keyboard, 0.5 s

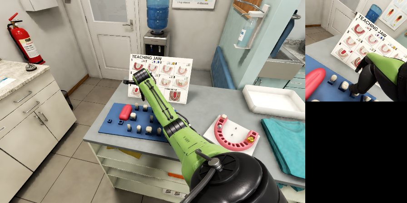R -47 533 643, -2 100 0, 17 0 99, 26, tips 15 18 124, 15 75 125, 6 43 74, -10 40 66. Base. Head -42 42. Camera 663, 0 67 74, 100 0 0

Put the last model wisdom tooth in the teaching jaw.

> a1 f69 s2 q1 j1
